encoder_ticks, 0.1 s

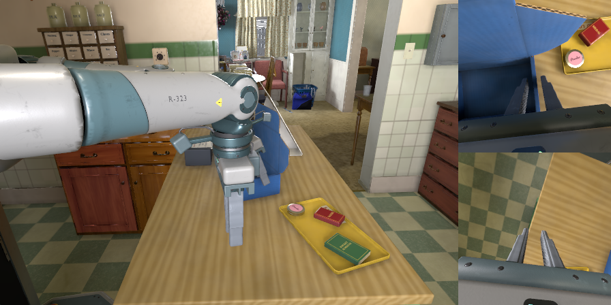R joints 102 52 -106 89 98 -84 35, 653 -388 172, 0 0 -100, -1 100 0, 29. L joints 85 5 -98 58 71 -69 70, 815 -5 69, 35 2 -94, 18 -98 5, 30. Torso joints 750. Base. Camera 585 -827 523, 13 91 -39, 99 -16 -3
3210,2634,840,3057,3159,1098,2446,29,3012,2102,936,2713,2860,1259,2846,30,750,0,0,2048

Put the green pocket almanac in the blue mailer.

3210,2635,840,3058,3159,1098,2447,29,3034,2109,948,2729,2870,1236,2846,30,750,0,0,2048
